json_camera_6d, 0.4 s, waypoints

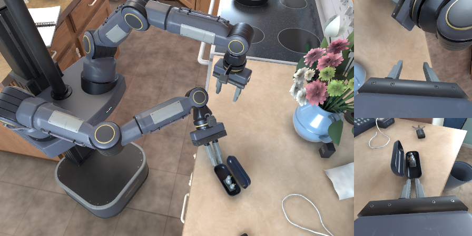R 135 145 860, 32 95 6, -91 32 -25, 12. L 175 -85 884, 0 60 80, -83 -44 33, 56. Camera 791, 0 -60 -80
{"right": {"position": [0.135, 0.145, 0.860], "rotation": [0.258, -0.031, -0.966, -0.912, 0.322, -0.254], "gripper": 0.012}, "left": {"position": [0.175, -0.085, 0.884], "rotation": [-0.555, 0.664, -0.502, -0.832, -0.443, 0.335], "gripper": 0.056}}

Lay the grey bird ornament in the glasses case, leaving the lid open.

{"right": {"position": [0.147, 0.175, 0.838], "rotation": [0.257, -0.032, -0.966, -0.912, 0.323, -0.254], "gripper": 0.012}, "left": {"position": [0.175, -0.084, 0.883], "rotation": [-0.555, 0.664, -0.502, -0.832, -0.443, 0.334], "gripper": 0.056}}
